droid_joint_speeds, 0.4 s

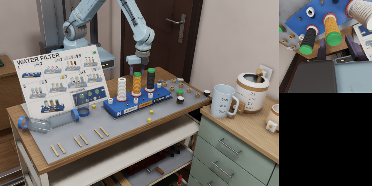R joints -19 37 -7 99 -9 53 11, 569 129 985, -1 -1 -100, -25 -97 1, 47. Torso joints 567. Base. Camera 1547 -616 1584, -69 52 -51, 58 81 5

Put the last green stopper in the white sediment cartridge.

[-0.06, -0.21, 0.02, -0.24, -0.21, 0.45, -0.18, 0.29, -0.001, 0.000, 0.000, 0.000]
